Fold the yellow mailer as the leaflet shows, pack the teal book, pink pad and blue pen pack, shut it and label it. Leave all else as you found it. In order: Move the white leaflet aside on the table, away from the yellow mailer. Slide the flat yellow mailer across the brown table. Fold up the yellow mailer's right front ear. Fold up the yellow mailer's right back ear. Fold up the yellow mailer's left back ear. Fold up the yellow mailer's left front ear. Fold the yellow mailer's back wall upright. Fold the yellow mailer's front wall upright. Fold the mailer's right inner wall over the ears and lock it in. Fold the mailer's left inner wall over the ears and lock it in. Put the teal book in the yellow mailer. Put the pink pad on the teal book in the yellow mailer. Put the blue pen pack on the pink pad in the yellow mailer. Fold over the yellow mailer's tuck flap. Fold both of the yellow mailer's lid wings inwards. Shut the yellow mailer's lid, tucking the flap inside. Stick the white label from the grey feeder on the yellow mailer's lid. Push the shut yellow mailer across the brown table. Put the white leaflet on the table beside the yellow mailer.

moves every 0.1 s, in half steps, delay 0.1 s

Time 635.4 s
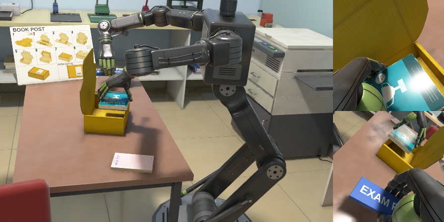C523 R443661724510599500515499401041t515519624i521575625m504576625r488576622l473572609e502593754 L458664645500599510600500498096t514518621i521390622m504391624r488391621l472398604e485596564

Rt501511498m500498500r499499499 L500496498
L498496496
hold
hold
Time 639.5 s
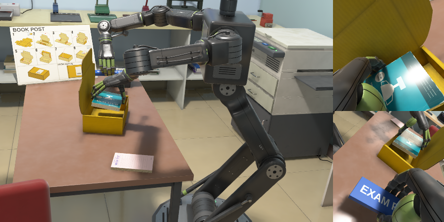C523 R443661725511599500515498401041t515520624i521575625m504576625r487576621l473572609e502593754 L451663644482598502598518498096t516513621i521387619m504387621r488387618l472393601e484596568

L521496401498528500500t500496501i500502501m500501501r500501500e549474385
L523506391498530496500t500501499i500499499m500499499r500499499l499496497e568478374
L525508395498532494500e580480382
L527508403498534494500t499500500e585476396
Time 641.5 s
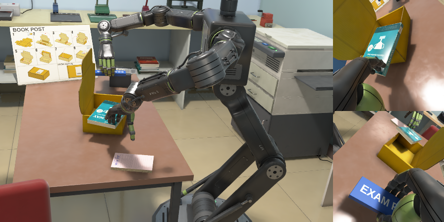C523 R443661725511599500515499401041t516520624i521575625m504576625r488577621l473572609e501593754 L473669581500600507549506413096t516522617i521385619m504384620r487384616l472387596e534584515

L527510451498538496500e508514496
L527510453498538496500
L527510453496538494500
L527512451496538494500
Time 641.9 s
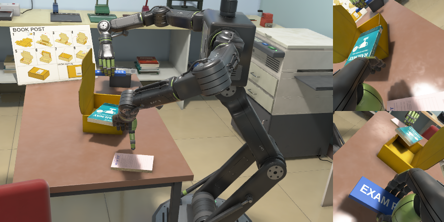C523 R443661725511599500515499401041t516520624i521575625m504576625r488577621l473572609e502594754 L479671570506600505523503403096t516522617i521385619m504384620r487384616l472387596e538588514

L525512453498536494500
L519508467498526496500
L510502486
L504498498
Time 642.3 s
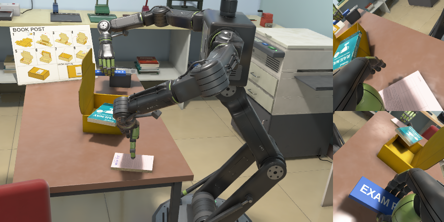C523 R443661725511599500515499401041t516520624i521575625m504576625r488577621l473572609e502594754 L484674561510599502499502400096t516522617i521385619m504384620r487384616l472387596e536589514

Rt500510498r499499500
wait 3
L502498502
hold
hold
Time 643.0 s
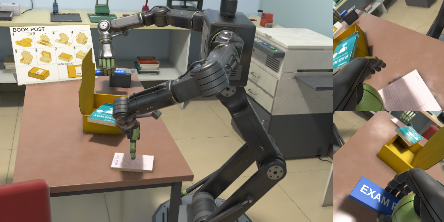C523 R443661725511599500515499401041t515520624i521575625m504576625r487576621l473572609e502594754 L484674560511599501498501400096t516522617i521385619m504384620r487384616l472387596e536589514

L491482524500486500500i500498499m500498499r500498499l500498499
L481468545500470500500t497503499i500497498m500497498r500497498l500497498
L476460553500464500500
L478458555500464500500t499503498i500497498m500497498r500497498l500498498
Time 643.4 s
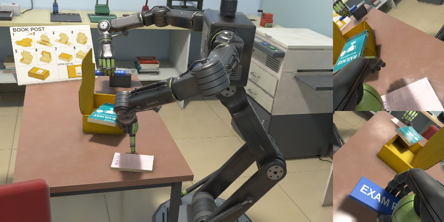C523 R443661724511599500515499401041t515520624i521575625m504576625r487576621l473572609e502594754 L482670567511599502512501401096t514524617i521383617m504382618r487381615l472385594e537588514

L478460555500464502500
L476460553502464502500t500502498i500498498m500498498r500498498l499497497e492484504
L478464553502464500500t501502499m500499499e488484504
L478468553502464500500t501502499i500498499m500499499r500498498l499496497e486492504
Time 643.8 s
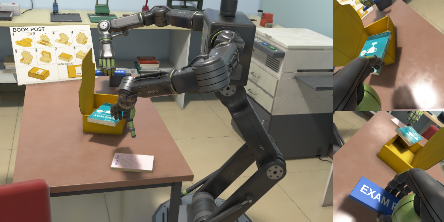C523 R443661725511599500515499401041t515520624i521575625m504576625r487576621l473572609e501593754 L476662578509599505537501407096t513526615i521380615m504379616r487379613l472385594e537586514

L478474553500464500500m500499499r500499499
L478478553500464500500t501501499i500499499m500499499r500499499l499497497
L478482555500464500500m500499499
Rt499510498 L478486553500462500500e459496517
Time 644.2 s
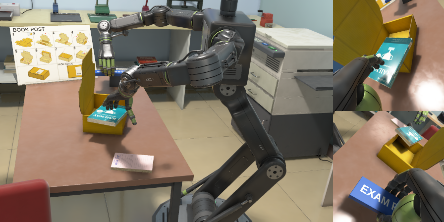C523 R443661725511599500515499401041t515520624i521575625m504576625r487576621l473572609e501593754 L471657590507600507560501420096t515528614i521379614m504378615r487378611l471381591e532583516

L476492553502462500500
L478496553502464500500
L476500553500464500500
L476504553500462500500
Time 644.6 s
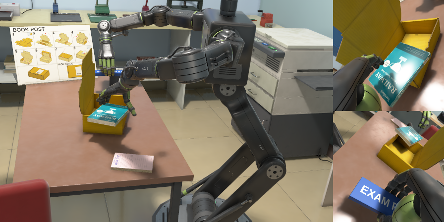C523 R443661725511599500515499401041t514519624i521575625m504576625r487577621l473572609e501593754 L466656601506599509579501439096t515528614i521378614m504378615r487377611l471381590e523583520

L476506553502462500500
L476504553502462502500
L476506553500462502500
L479506549500466500500
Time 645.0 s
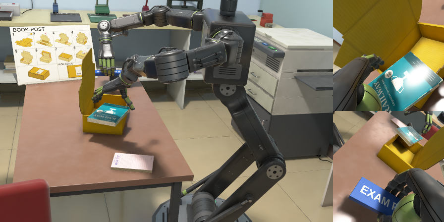C523 R443661725511599500515499401041t514519624i521575625m504576625r487577621l473572609e501593754 L460657613503599510593501463096t515528614i521378614m504378615r487377611l471381590e510587528

L487502530502478500500
Rt501511499m499498499r501499500 L498498510
hold
hold
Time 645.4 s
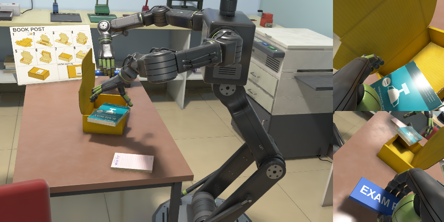C523 R443661725511599500515498401041t514519624i521575625m504576625r488577621l473572609e502593754 L458658619502599511597501475096t515528614i521378614m504378615r487377611l471381590e502590535

hold
hold
L502500498
L502500496
hold
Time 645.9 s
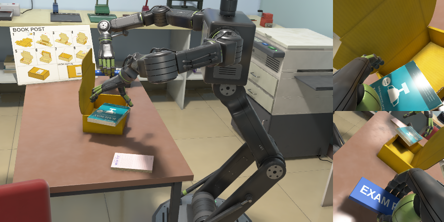C523 R443661725511599500515498401041t514519624i521575625m503576625r488577621l473572609e502593754 L458658619502599511597501475096t515528614i521378614m504378615r487377611l471381590e502590535

hold
hold
L494518498t500501499i500499499m500499499r500499499l500499499
L486538498e492516510
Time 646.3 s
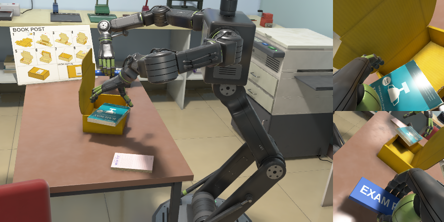C523 R443661725511599500515498401041t514519624i521575625m503576625r488577621l473572609e502593754 L458659618501599511597501475096t515528614i521378614m504378615r487377611l471381590e503590535

L488540498500502500500m500499500
L496532498
L500526498
L502522498
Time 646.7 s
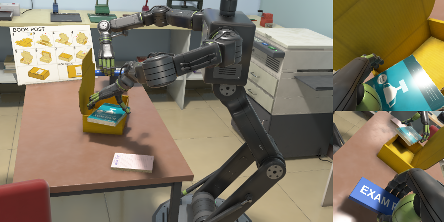C523 R443661725511599500515498401041t514519624i521575625m503576625r488577621l473572609e502593754 L455668618502599511597501474096t515529613i521378613m504376614r487376610l471380589e501594537

Rt502511498 L502514500
hold
hold
Lt500498502i500504504m500506504r500504503l501504504
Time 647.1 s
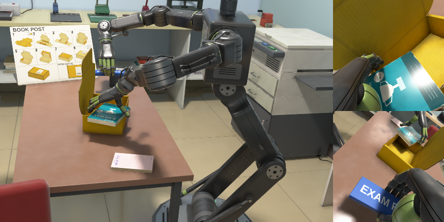C523 R443661725511599500515498401041t515520624i521575625m503576625r488576621l473572609e502593754 L455670618502599511597501474096t515529613i521378613m504376614r487376610l471380589e501596537

Lt500492506i500509507
Lt500492505i500504503m500506504r500504503l501504504
Lt500497502i500505503m500505503r500504503l500505504
Lt500501498m500503502r500504503
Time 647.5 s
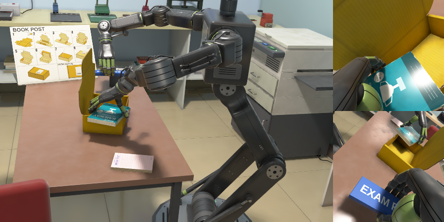C523 R443661725511599500515498401041t515520624i521575625m503576625r488576621l473572609e502593754 L455670618502599511597501474096t515522618i521384618m504383619r487381613l472385594e501596537

Lt500501499r500504503
Lt500498501
Li500502501m500501501
Lt500494502i500505502m500503501r500507504l500506505
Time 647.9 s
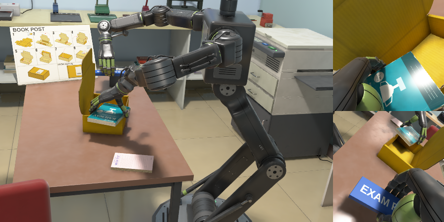C523 R443661725511599500515498401041t515520624i521575625m503576625r488576621l473572609e502593754 L455670618502599511597501474096t515521618i521387620m504385621r487385617l472388596e501596537

Lt500495503i500504503m500505503r500504503
Lt500492505i500499500m500505503r500504503
Lt500499502i500498499m500504503r500505502l500504502
Lt500499500i500503501m500501500r500506502l500503502
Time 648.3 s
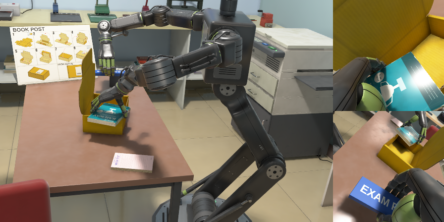C523 R443661725511599500515498401041t515520624i521575625m503576625r488576621l473572609e502593754 L455669618502599511597501474096t515519620i521387621m504389623r487389620l472394601e501596537

Lt500489503i500508504m500502500r500503501
Lt500481504i499512504m500504500
Rt500511498m501498500r499499500 Lt500477505i499513504m500505501r500503501
Lm500506501r500504501
